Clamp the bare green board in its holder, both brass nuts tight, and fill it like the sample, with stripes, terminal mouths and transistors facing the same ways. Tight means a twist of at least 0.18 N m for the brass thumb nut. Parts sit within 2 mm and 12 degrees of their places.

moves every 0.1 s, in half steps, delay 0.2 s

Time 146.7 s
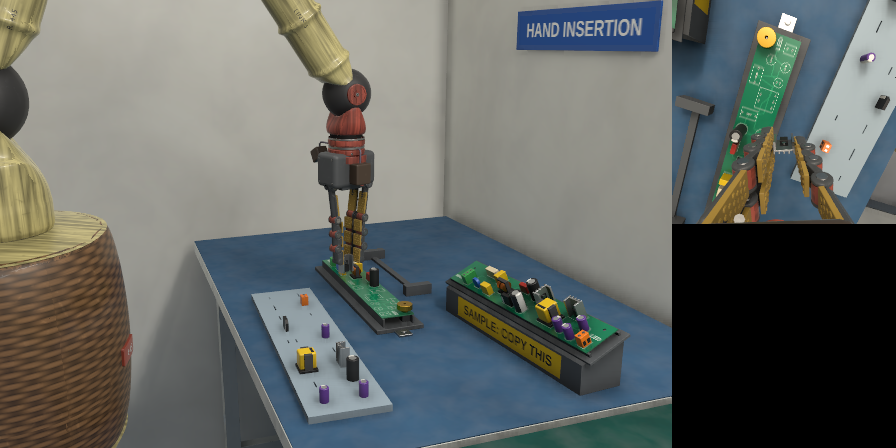C514 R508591550499600500418500443023e444443520

R531540506501516497500
R507542501
R499528498
R495512498
hold
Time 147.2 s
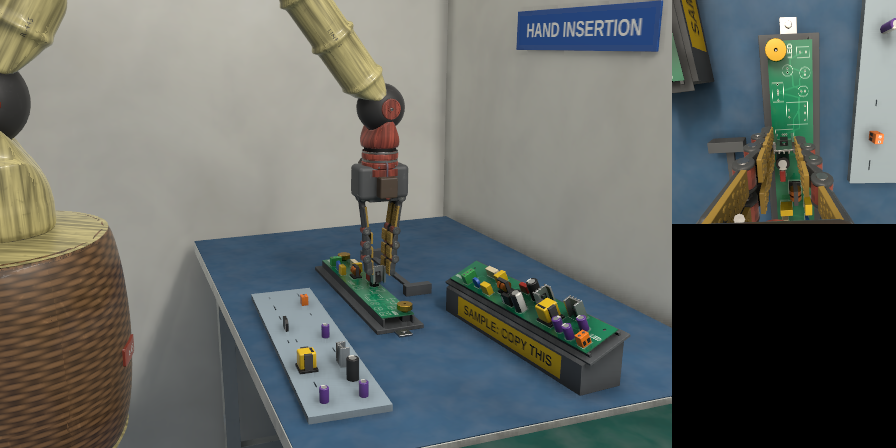C514 R520599553500600500405500469023e453452523

hold
R499498498
hold
hold
R497500499
R497504499
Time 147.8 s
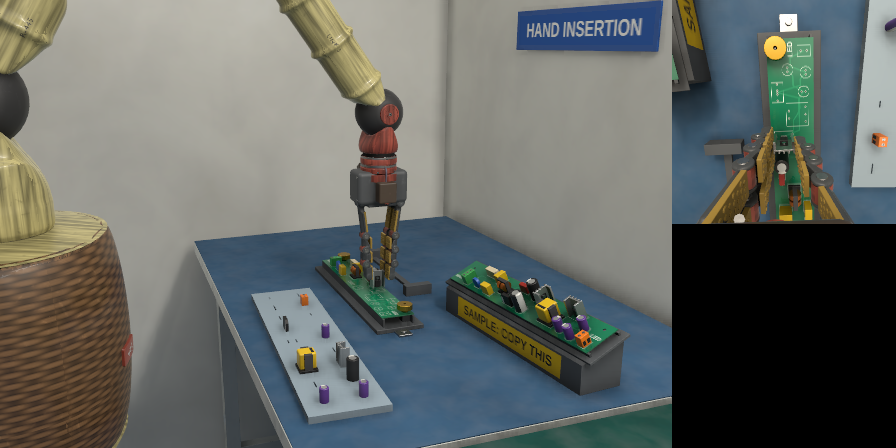C514 R520600553500600500405500469023e454454523

R497504497
R498502496
hold
R499496498
R499498498
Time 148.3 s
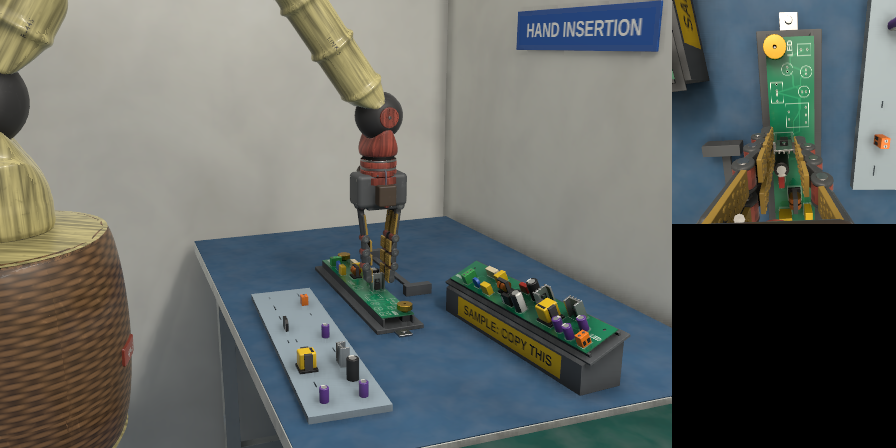C514 R520602553500600500405500469023e455455523

R497502499
R497504499
hold
hold
R497502499498500501510
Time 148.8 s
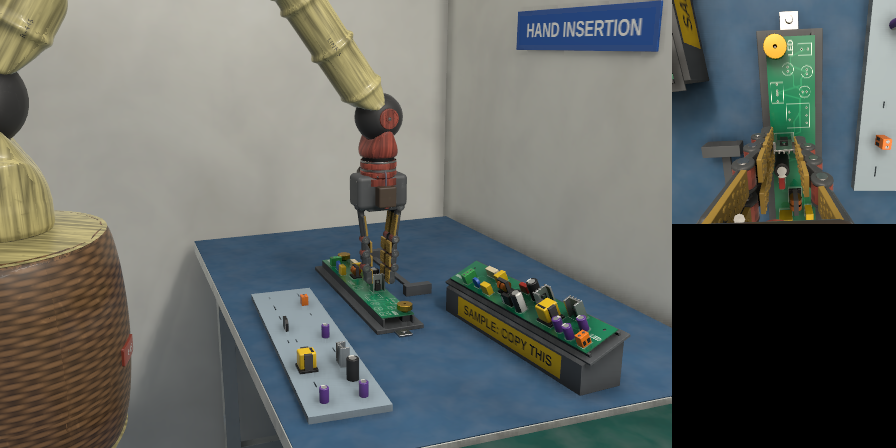C514 R520602553500600500405500469023e455455523

R497502499500500500505
R497502497500500500500
hold
hold
hold
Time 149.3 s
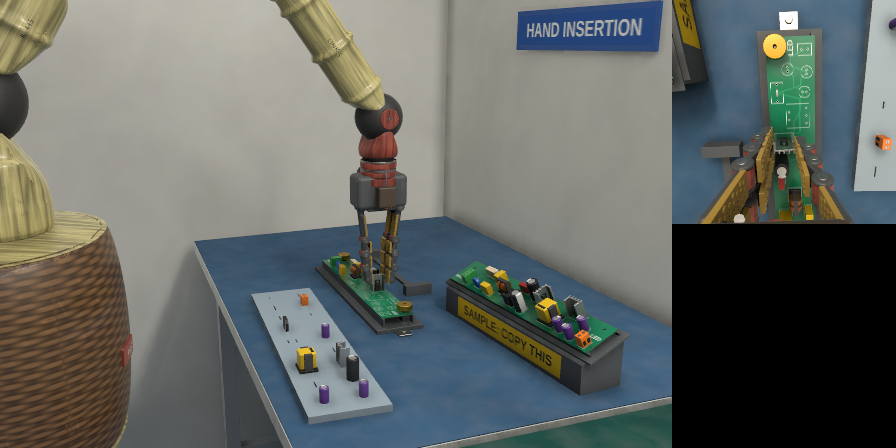C514 R520603552500600500405500469026e455455524

R499492498
R499492498
R499482498
R499464498
R496454486500504500500
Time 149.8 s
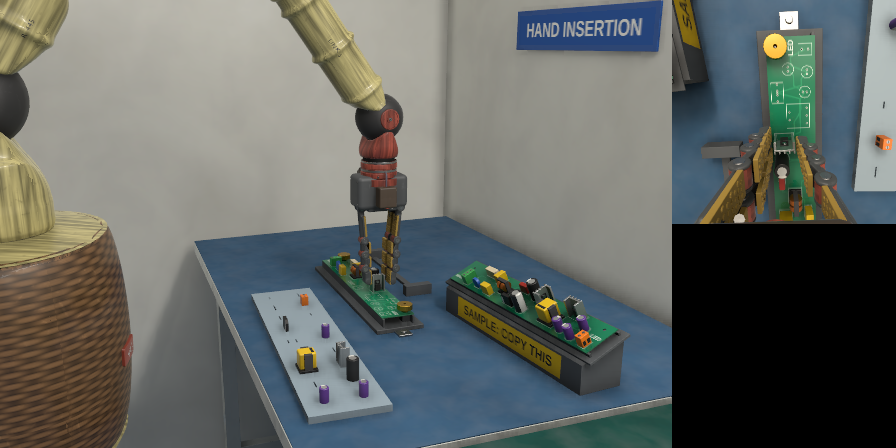C514 R520602553500600500405500469029e455455524

R491460465500512500500
R487474433500526500500
R485488404500546500500
R480500382500562500500
R476504375500572500500
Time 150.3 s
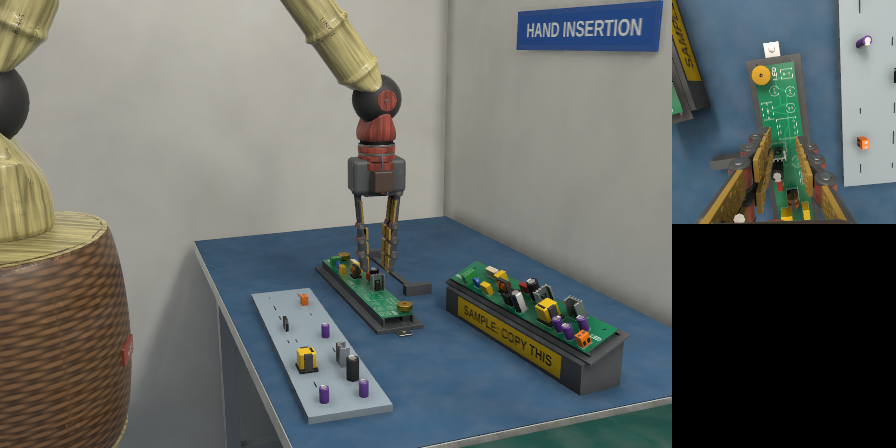C514 R518594543500600500401500483028e451448518

R476502373498578501500
R477502372497582499500
R477502370497582499500
R475504371498580501500
R480502377498572501500
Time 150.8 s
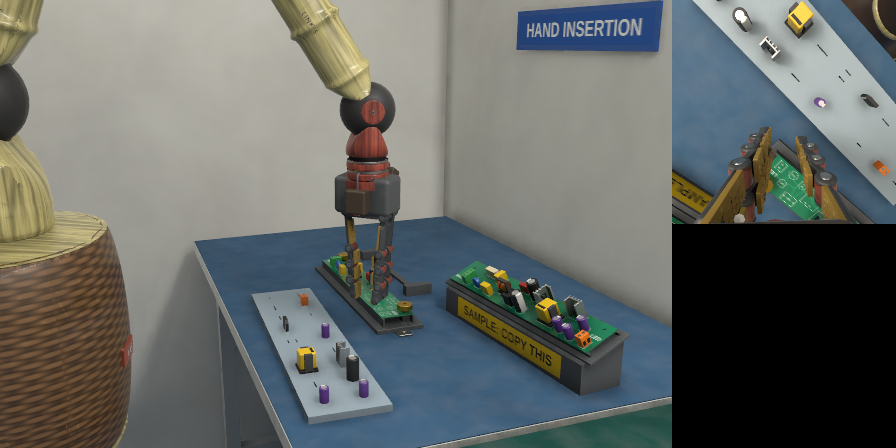C514 R513596509500600501414500551029e449443501

R480504386498564501500
R482504403497552499500
R484506421496538500500
R491510445496524502500
R494516468498510501500
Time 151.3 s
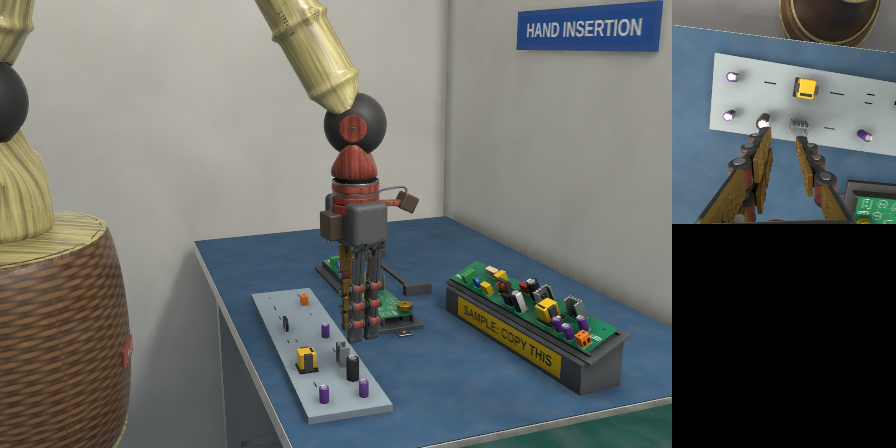C514 R508597478500600501458499591029e447442484

R498514486
R498506495
hold
hold
hold
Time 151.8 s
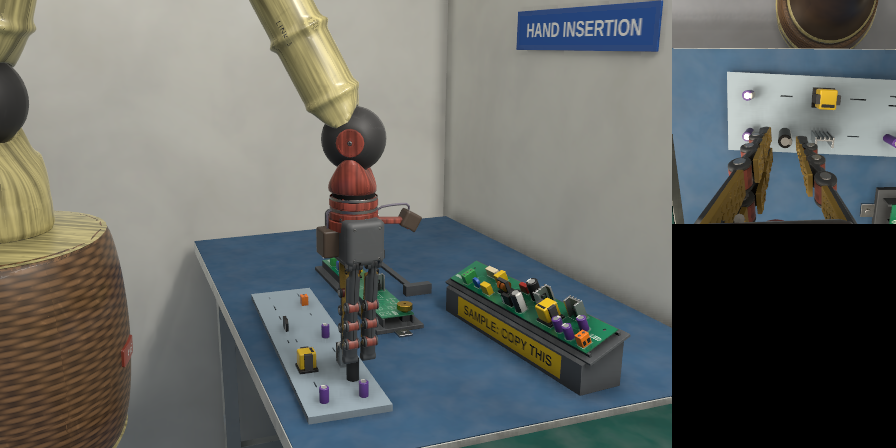C514 R507601472500600500465500594028e449444480

R498498501
hold
R499498503
hold
hold
hold
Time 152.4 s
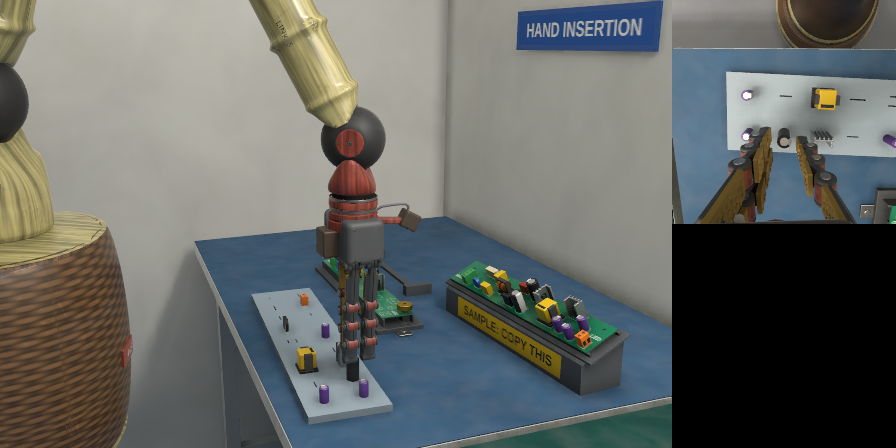C514 R507601472500600500465500594028e449444480

R497504499
R497512499499502498500
R498516501
R498514501500500500500
R497512499
R497508499500500500481
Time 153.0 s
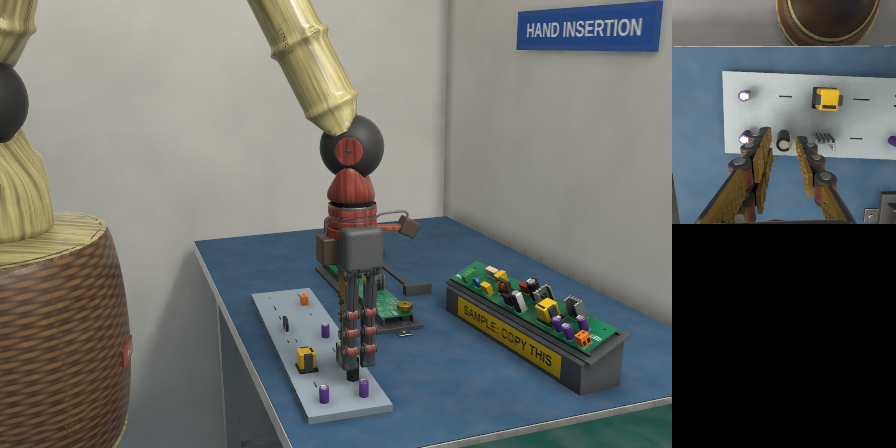C514 R507604473500600500465501594028e450446480

hold
hold
hold
hold
R500498500
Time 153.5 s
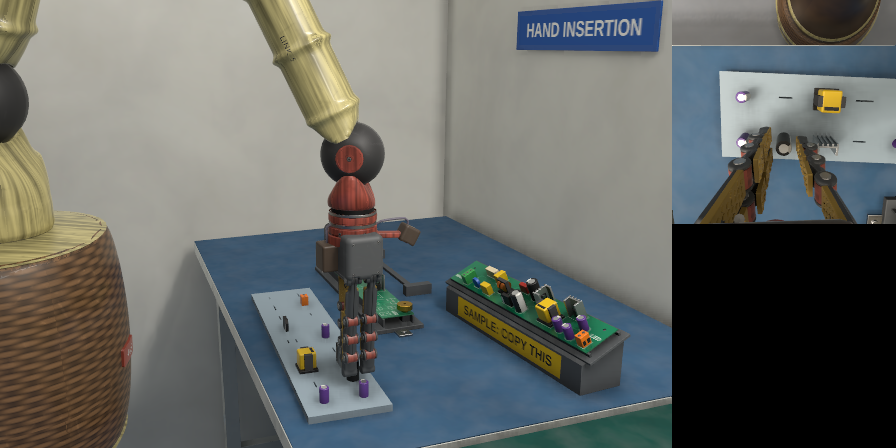C514 R507606472500600500465500594028e451447480

hold
hold
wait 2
R497496499
R497486499
R498474501
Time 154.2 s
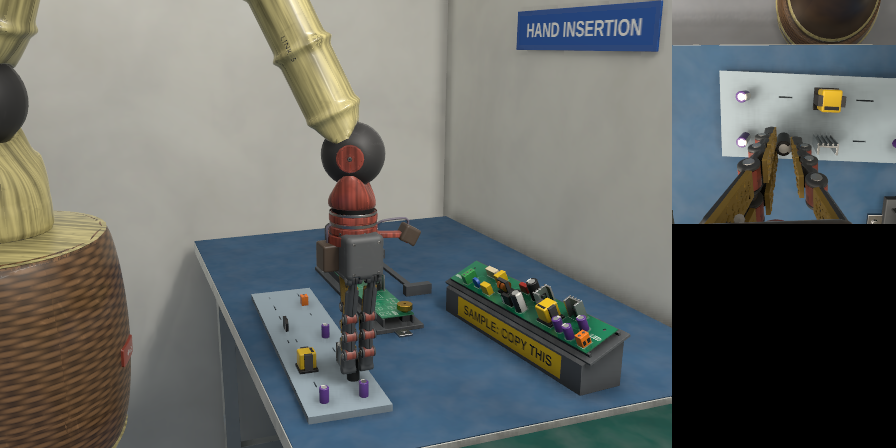C514 R507606472500600500465500594016e452448480

R498454505
R498442516500494500500
R501448546500464500500
R502462578501432502500
R505478590501414502500
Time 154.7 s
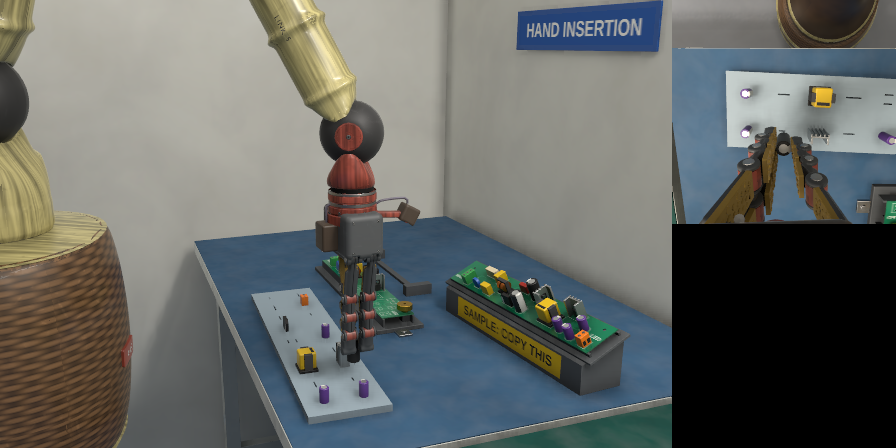C514 R507597474501600500464501593016e447442481

R504488588503406501500
R502494582503402501500
R502492578503402501500
R501492576503402501500
R503492575503402501500
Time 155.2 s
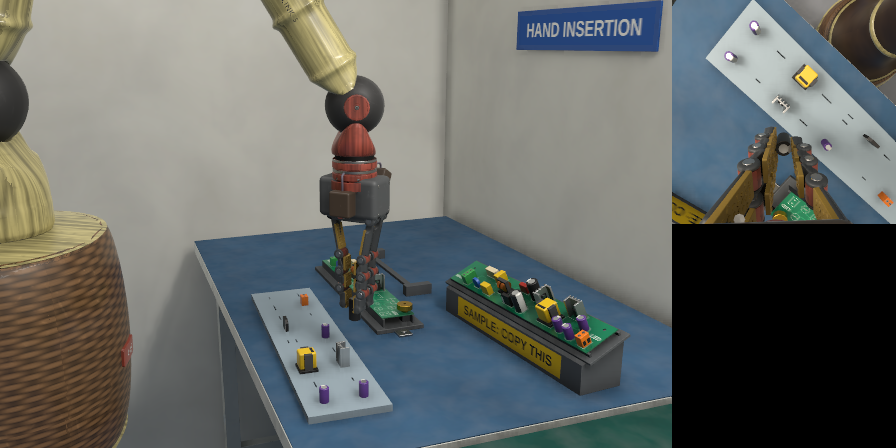C514 R508592496500600499409500540016e444439493

R502492574503404501500
R502492574503404501500
R502494574503402501500
R502494574503402501500
R502492574503404501500
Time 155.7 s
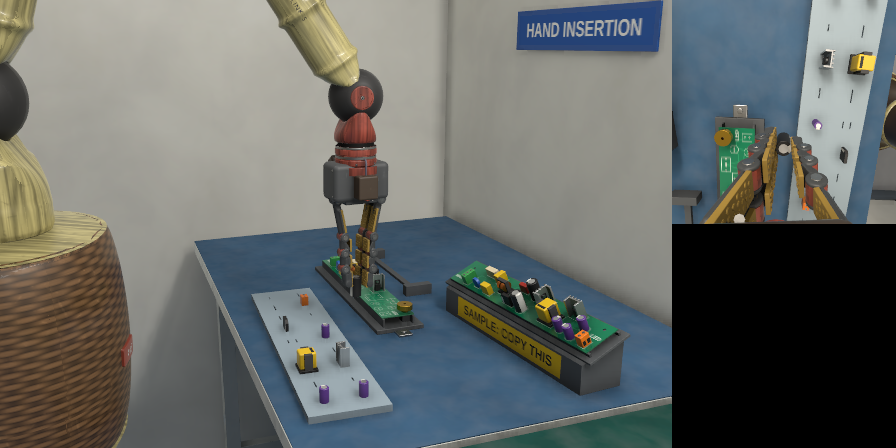C514 R509591517500600499412499452016e444440504

R503492575503404501500
R503492580503404501500
R503494584503404501500
R504498588503410501500
R502512582503422501500
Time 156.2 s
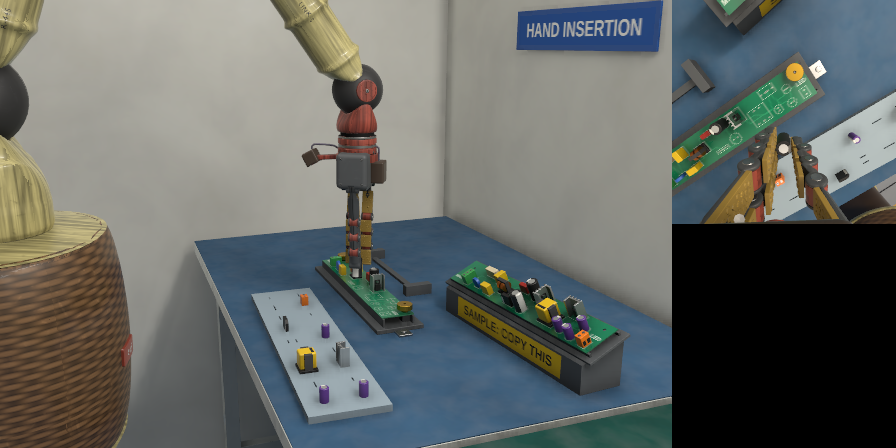C514 R510590539500600499485499401016e445442515

R501532556502454499500
R501546526502484499500
R498542505
R497528497
R498512496
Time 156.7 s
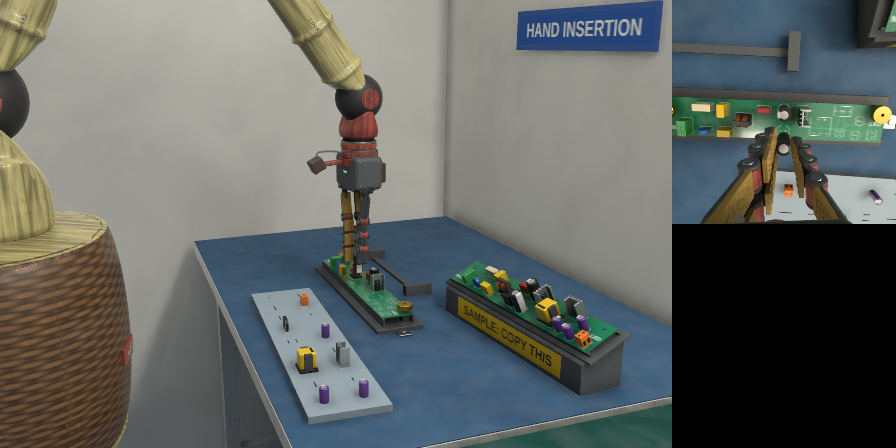C514 R511596557499600499539499408016e448449525

hold
hold
hold
hold
R498496496
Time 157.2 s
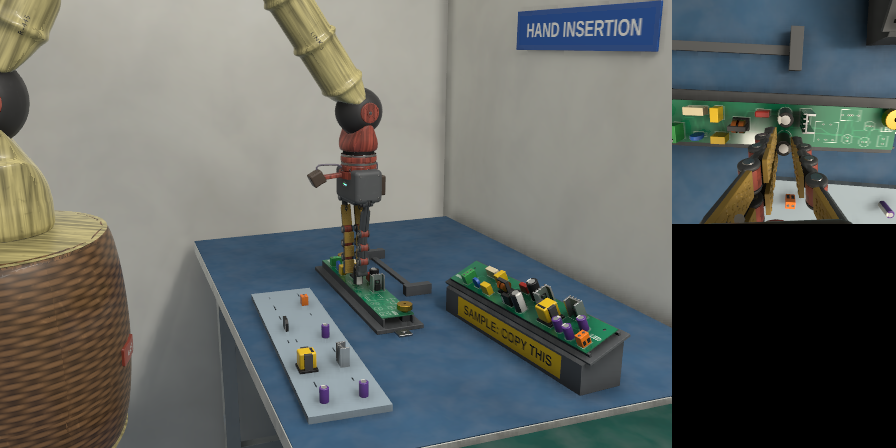C514 R511600557500600499539500408016e450451526

hold
hold
R498496496
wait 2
R497500497502500499500
R497502497
R497502499
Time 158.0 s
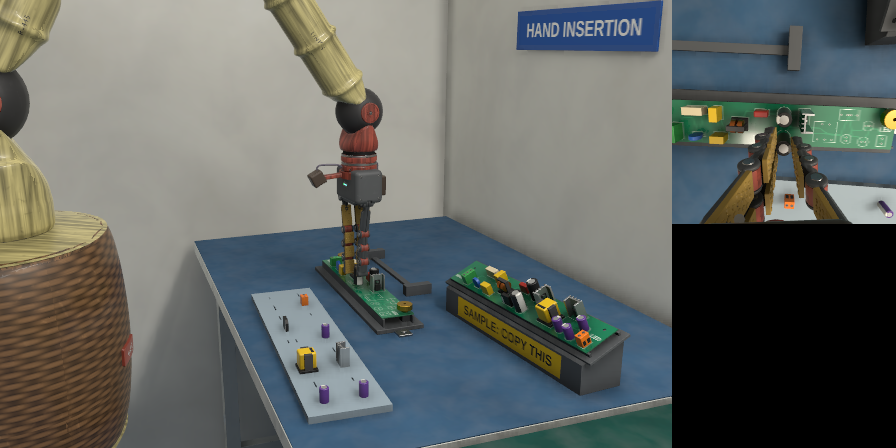C514 R511600557500600499539500408016e450451526

R500500500
hold
R498498495
R498500496
R497504497
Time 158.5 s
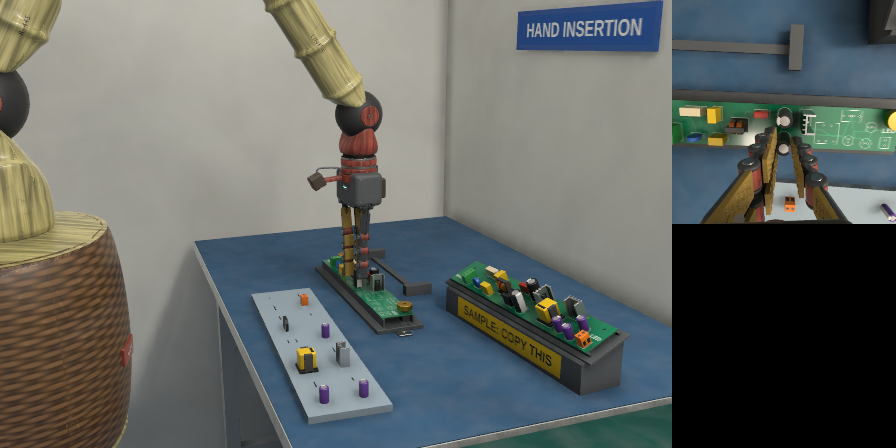C514 R511601557500600500539500408016e450452526

hold
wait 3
R499498498500500500510
R499498498500500500505
hold
hold
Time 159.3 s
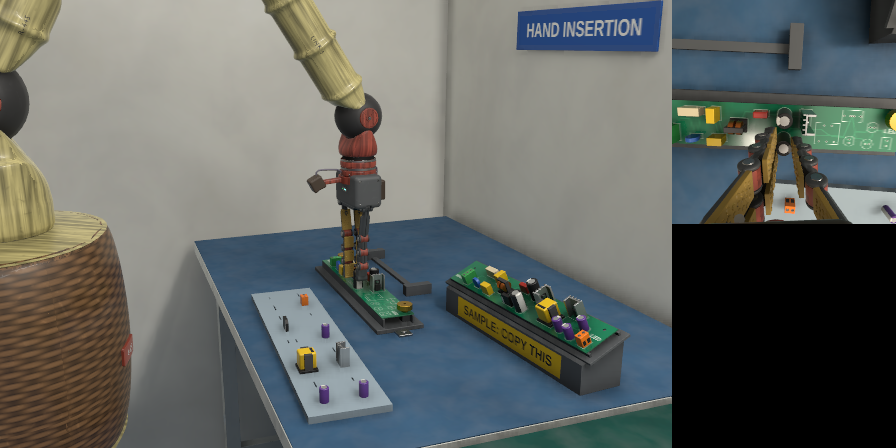C514 R511602557500600500539500408016e450452526

hold
hold
R497484499
R497464499
R491452489500506500500
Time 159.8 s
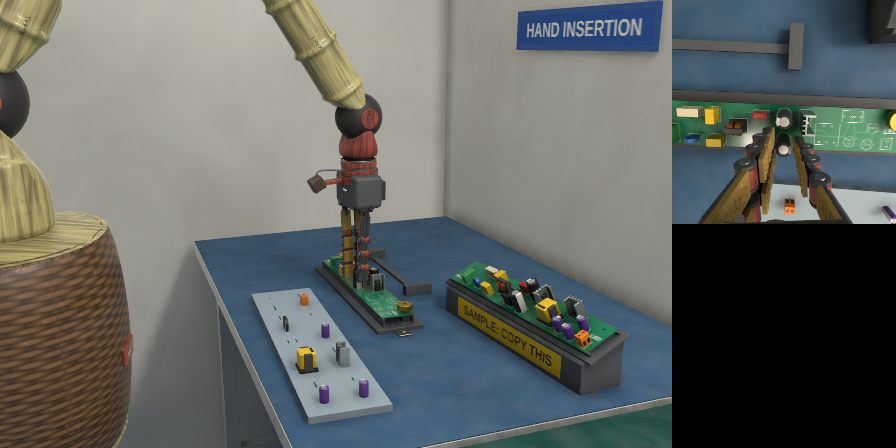C514 R511602557500600500539500408021e451453526

R479458472500518500500
R464476455500542500500
R452492438500570500500
R446502430500588500500
R445504431498594501500
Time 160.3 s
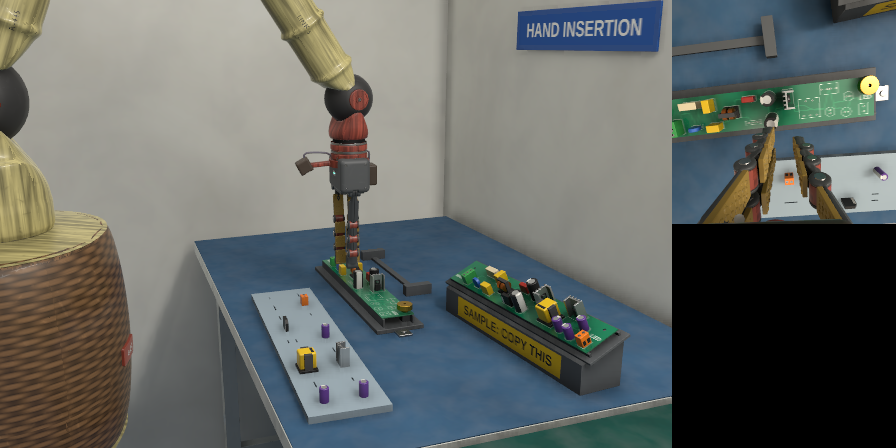C514 R506594550500600500517500401021e445445521

R449504435498594501500
R449504435498594501500
R448504433498594501500
R445504432498592501500
R450506437498580501500
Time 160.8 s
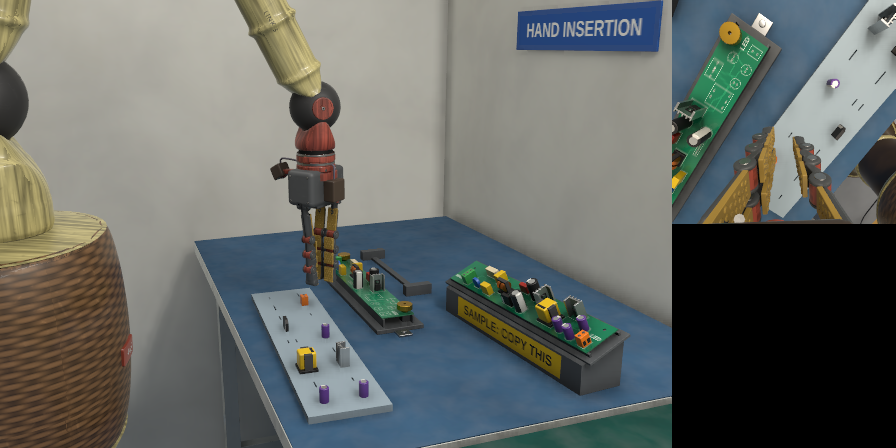C514 R492596532500600500435500424021e439439512

R456508445498564501500
R469512459498542501500
R480518476500518500500
R491516489
hold
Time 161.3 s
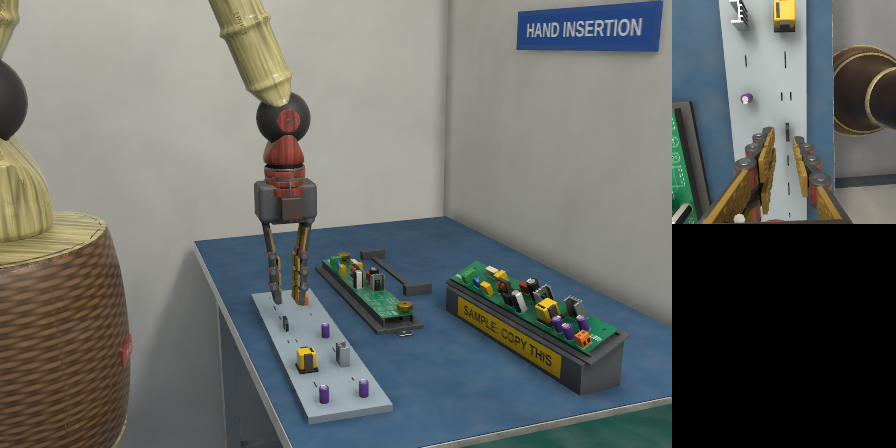C514 R481599518500600500404500473021e435437505

hold
hold
hold
R499508498
R499520498
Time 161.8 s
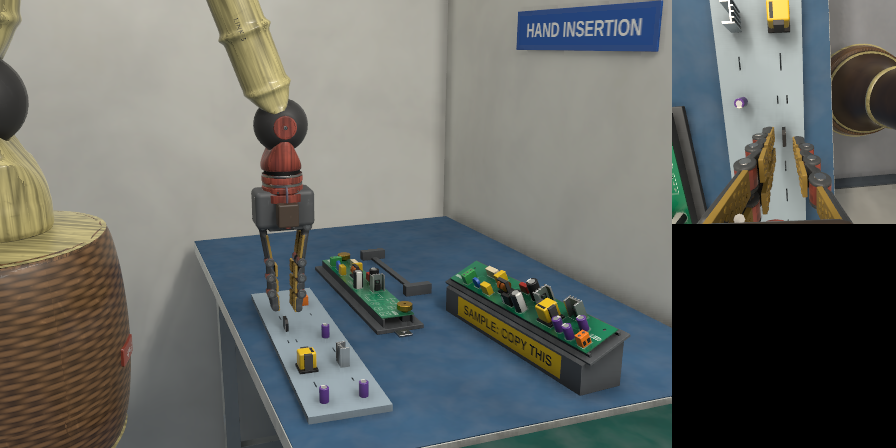C514 R480601517500600500404500474021e436438505

R498526496
R499526498
R497520499
R497512497499498498479
R497504499
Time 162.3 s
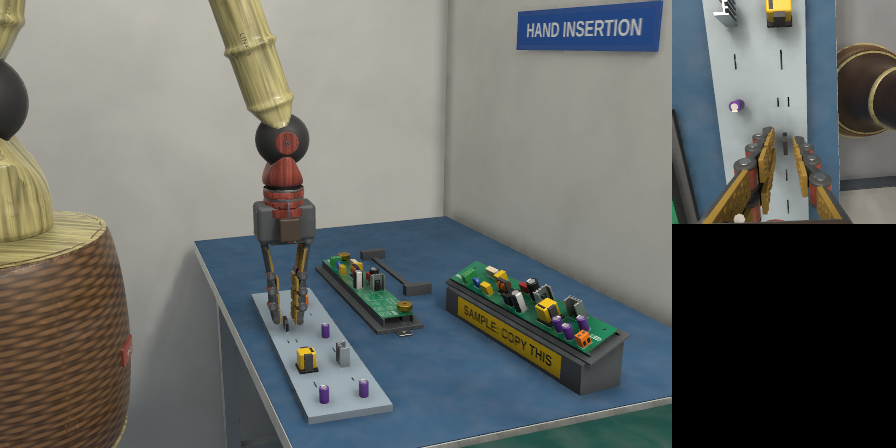C514 R481607517500600500404500474021e440442506

R497500499500500500500
hold
hold
hold
R499496498
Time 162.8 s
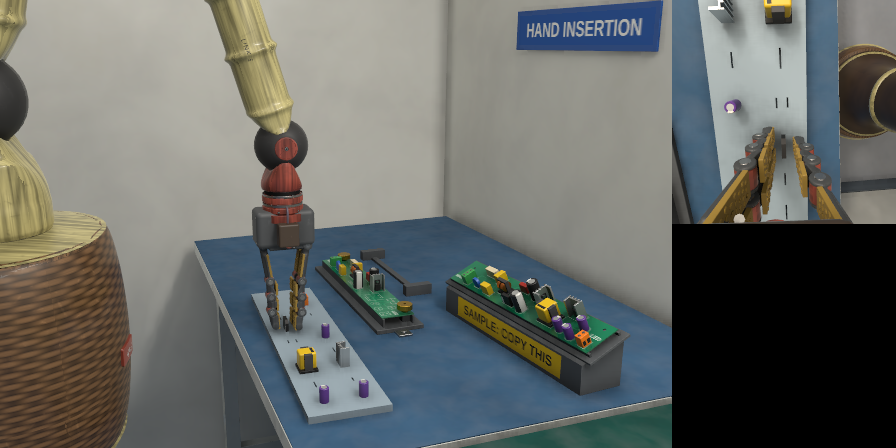C514 R480609517500600500404500473021e441443506

hold
hold
hold
R499496498
R499486498
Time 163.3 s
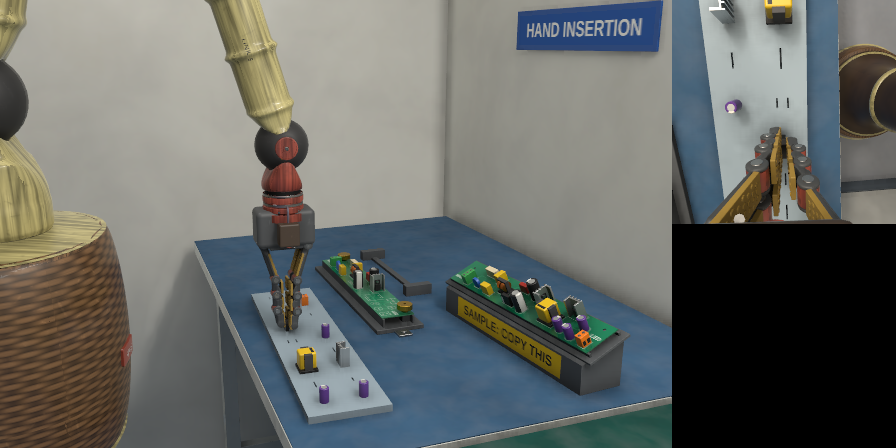C514 R481609517500600500404500473004e441443506

R500474500500498500500
R506464513500482500500
R514464527500460500500
R524472539500432500500
R527482545501412502500
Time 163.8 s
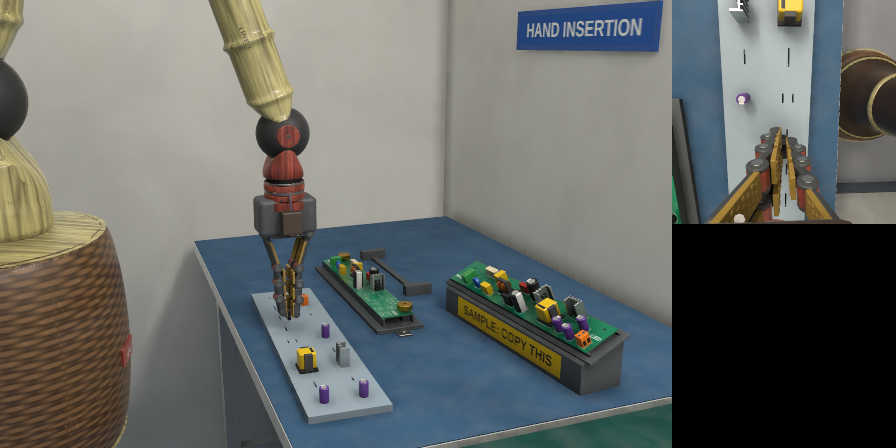C514 R482603519500600500407500464004e439440506

R528488547501404502500
R524490544503404501500
R524488539503402501500
R522488538503402501500
R522490538502402499500
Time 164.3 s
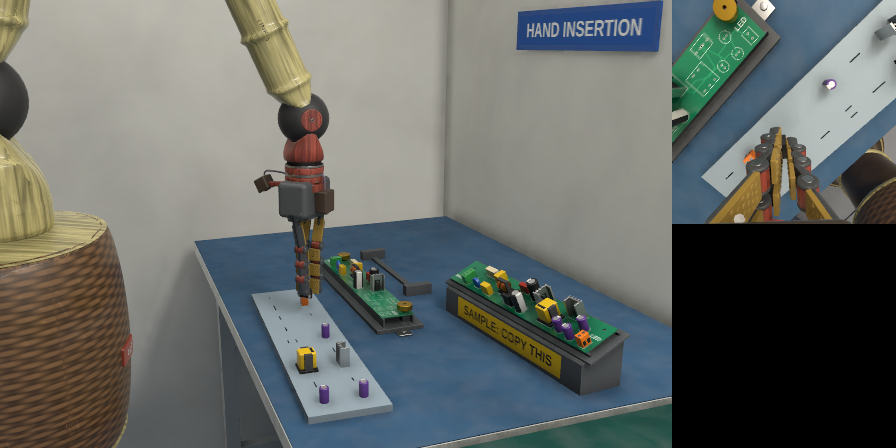C514 R489600532500600499464499407004e439440512

R524490539502402499500
R522490538503402501500
R524488539503402501500
R522488538502402499500
R523488540502402499500
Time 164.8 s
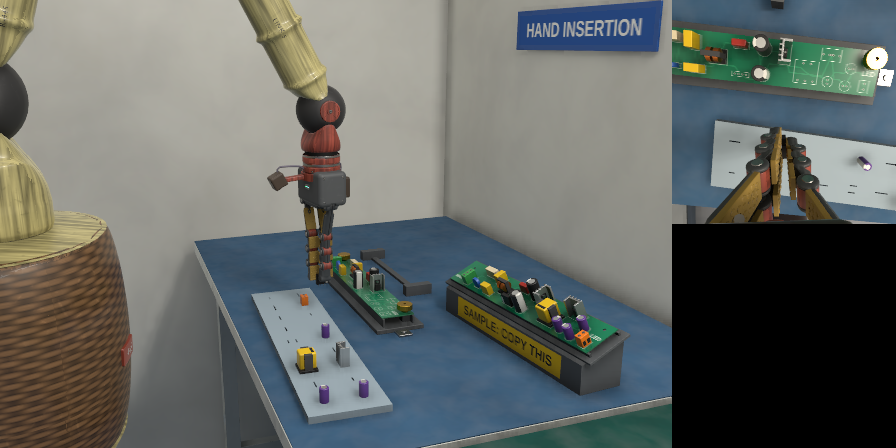C514 R496598543500600500553500415004e441442517

R523488542502402499500
R524490544502402499500
R528490547502402499500
R528496549502408499500
R525514541502438499500
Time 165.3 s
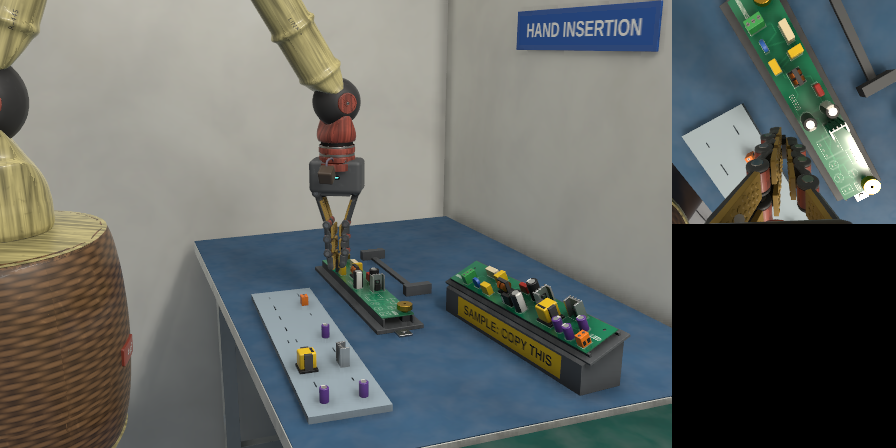C514 R503595555500600500600500491004e443445523

R518532531502470499500
R509534516
R502526504
R497512499
R497500497
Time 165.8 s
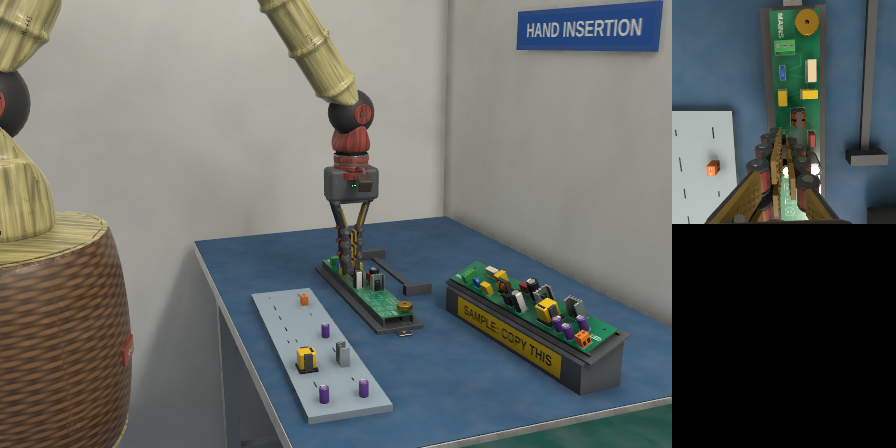C514 R508602564500600500595500531004e448452529

Re511504510
hold
R499498498498498501500
hold
R497496497500500500500
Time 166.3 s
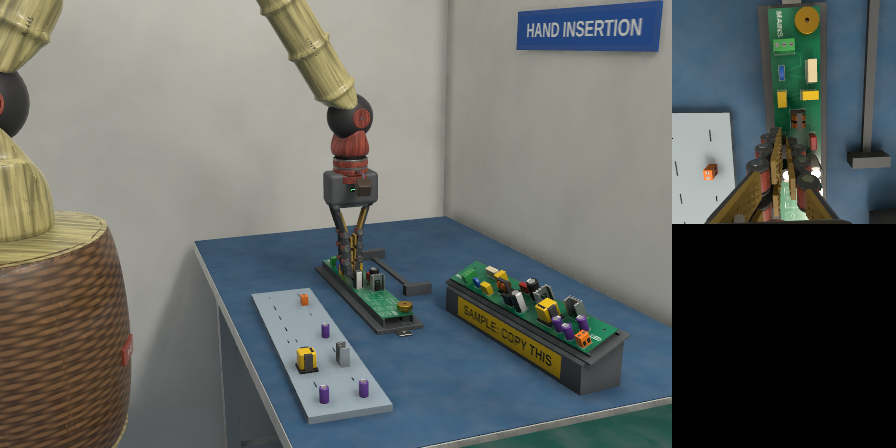C514 R508603564500600500595500530004e449453530

R497496497
R498500496
R498504496
R497504497
R496502500
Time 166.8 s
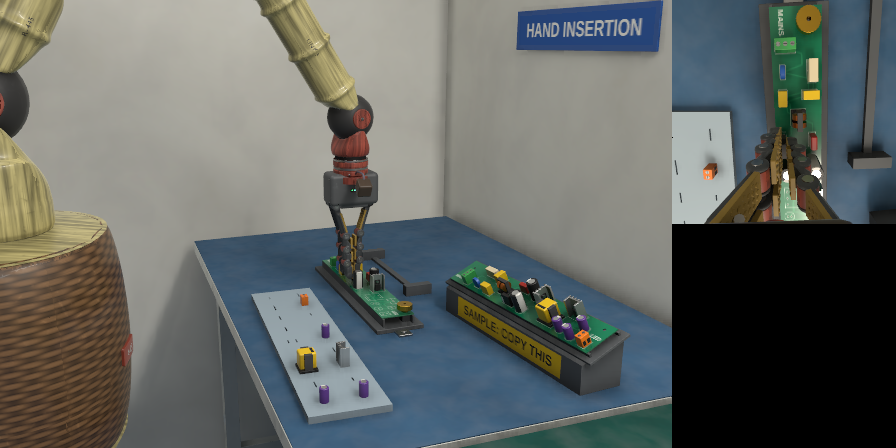C514 R508604564500600500595500531004e449453530

R498498501
R500498500
R499500498
R498504496
hold
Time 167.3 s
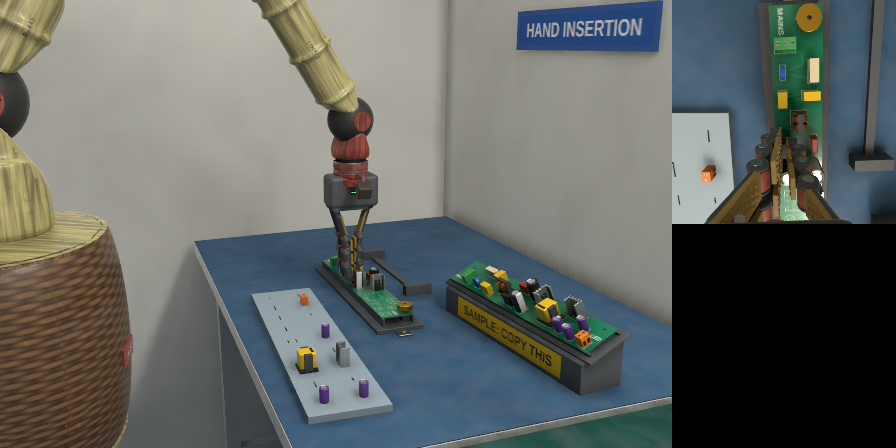C514 R508605564500600500595500531004e450454531

hold
R497498499500500500510
R497498499500500500507
hold
hold
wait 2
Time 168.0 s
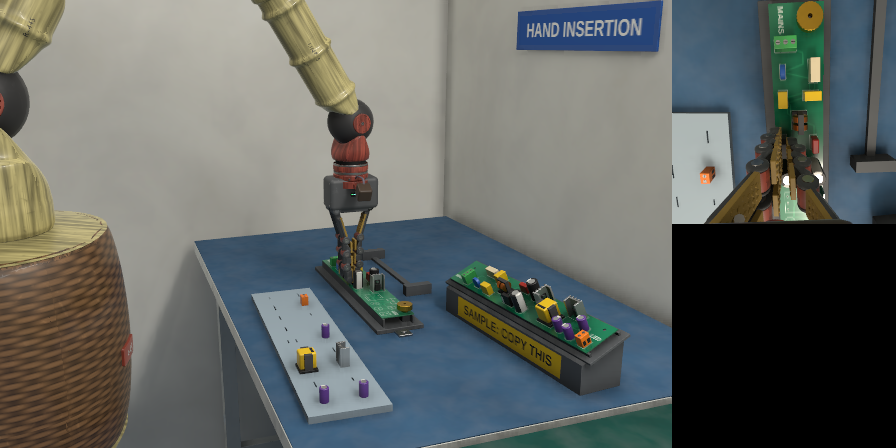C514 R508605564500600500595500531006e450454531

R498492496
R498478496
R497460497
R490450493
R479452483500500500511
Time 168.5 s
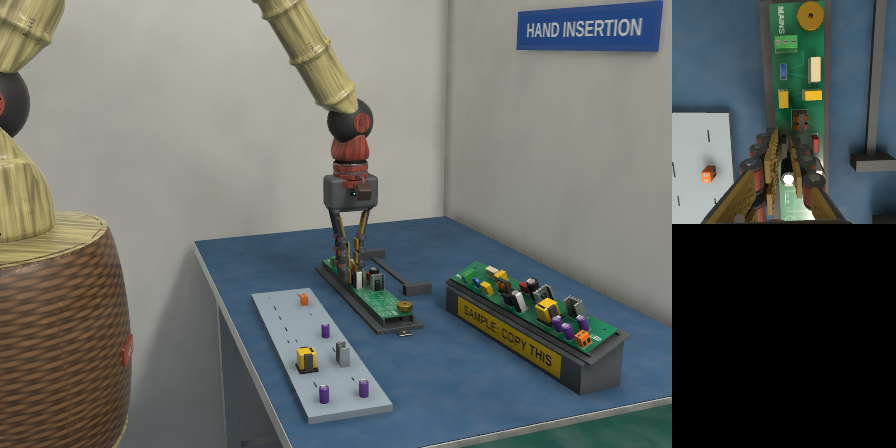C514 R508604564500600500595500531013e449453530

R459470463500502500500
R440490446500504500500
R434506440
R439508446500504500500
R447510456499504503500
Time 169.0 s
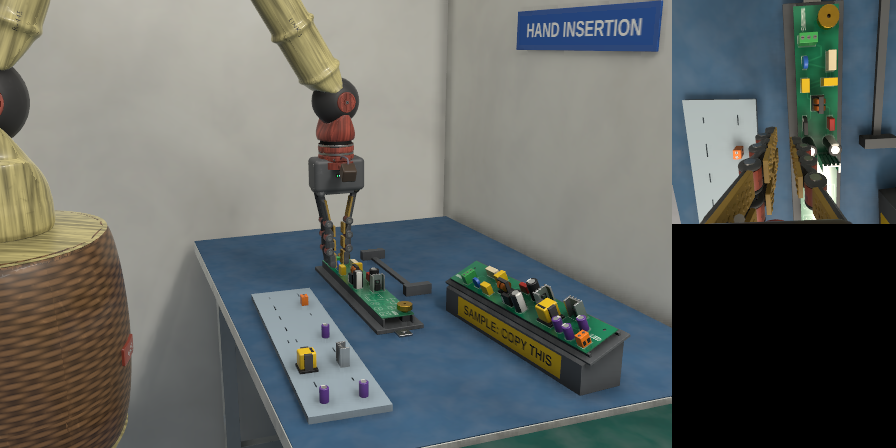C514 R500596557501600500596499529018e442444525

R458510464
R473512475498502501500
R484512485
R492508493500500500500
hold
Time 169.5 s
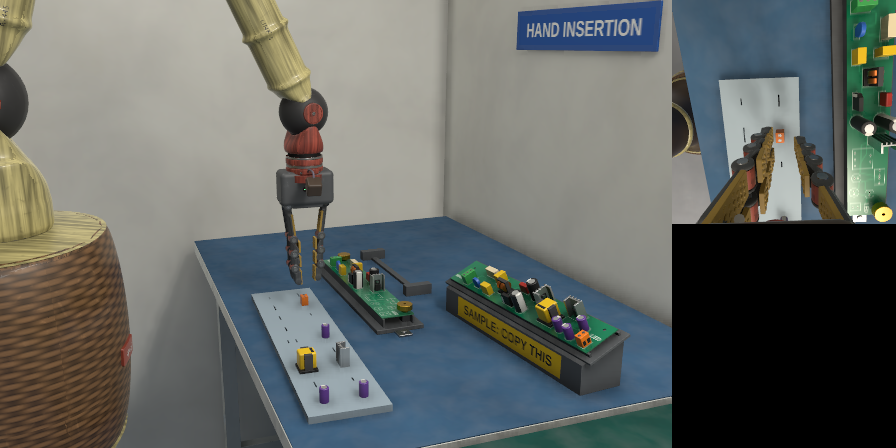C514 R487599546500600500596500527024e438441520

hold
hold
R497508499
R497520499
R497526499
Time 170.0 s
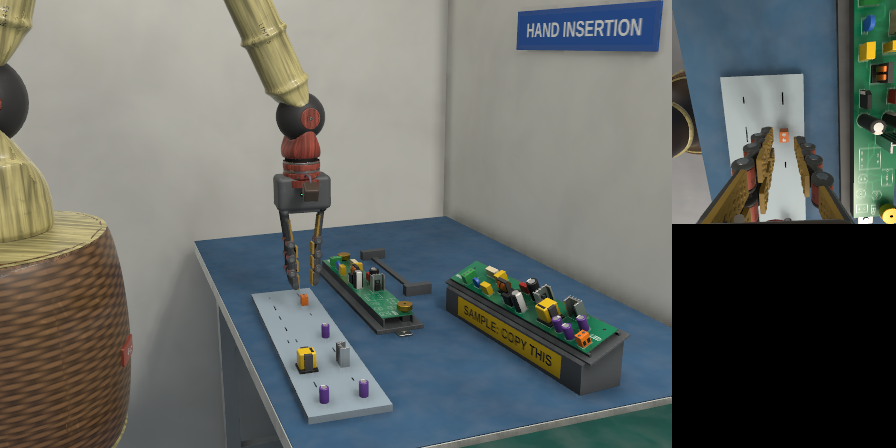C514 R487601545500600500596500527024e439442520

R500524500
R499520498
R497514497500500500483
R497506497
hold
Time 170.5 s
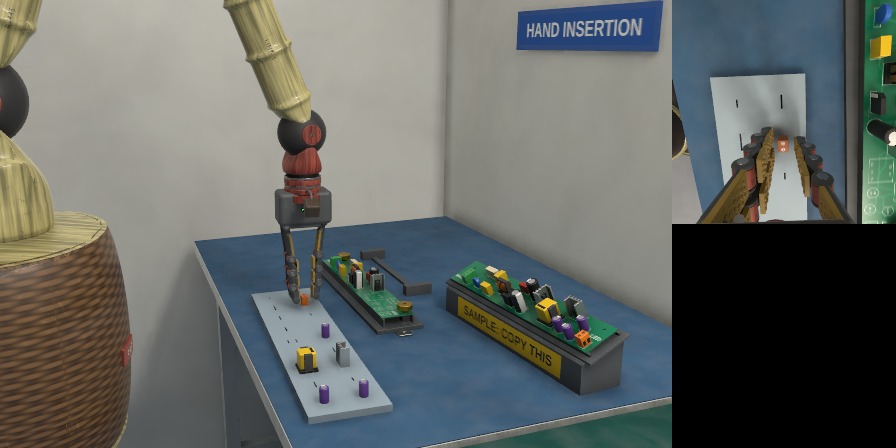C514 R487608545500600500596500527024e442446522

hold
hold
hold
hold
hold
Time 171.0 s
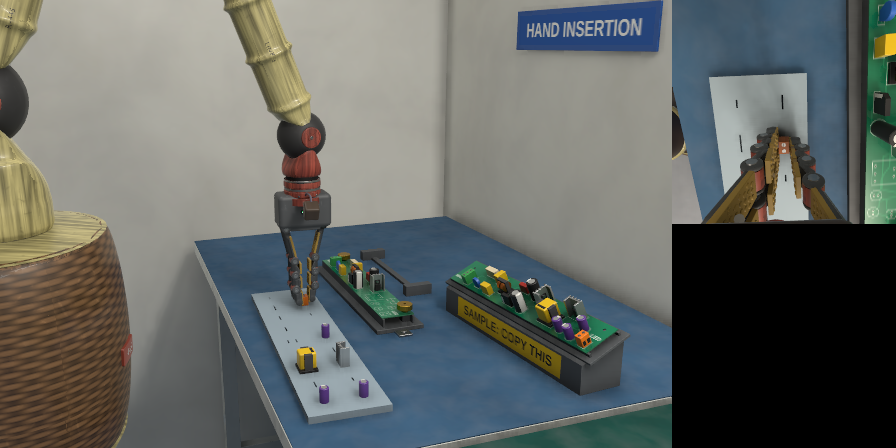C514 R487609545500600500596500527012e443447523

R499494498
R499486498
R500474496500504500500
R516466486500516500500
R535466475500534500500
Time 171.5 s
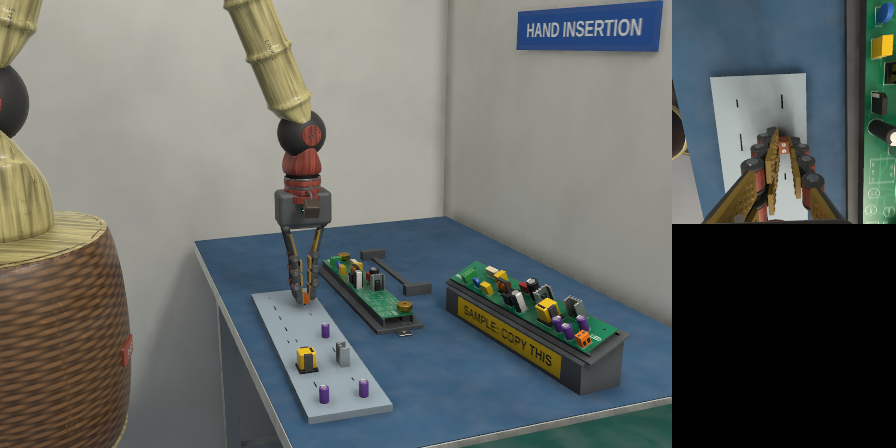C514 R487607545500600500596500526011e442446522

R554474465500564500500
R564486458499588498500
R568492456499598498500
R565492460499600498500
R564490458497600499500
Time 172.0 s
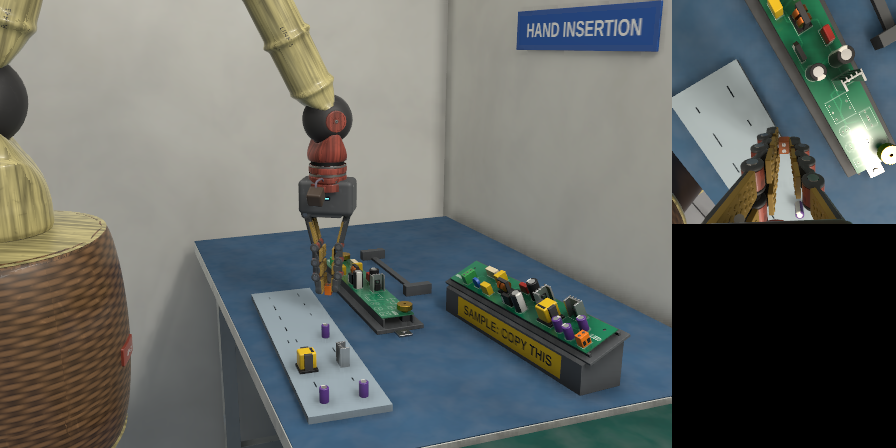C514 R500601537500600500596500472011e445445516

R564492456497598499500
R561496459499586498500
R554500465499568498500
R535508475499538498500
R518514487
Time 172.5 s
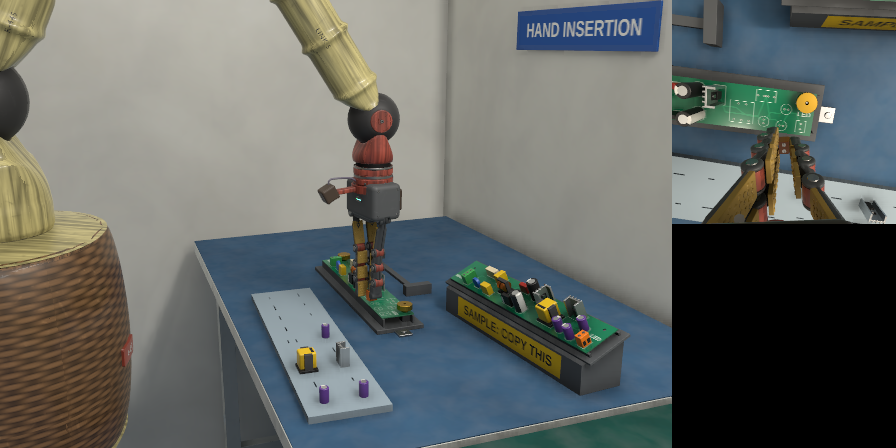C514 R517601526499600500541500409011e453449510

R504510494
hold
hold
hold
R498502496
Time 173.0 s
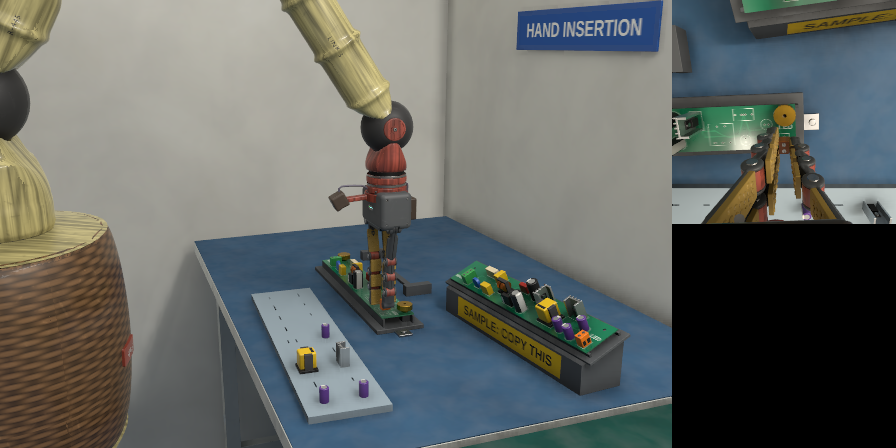C514 R521603524500600500531500405011e457452508

R498506496
R499504498
R501500502
R499500498
hold
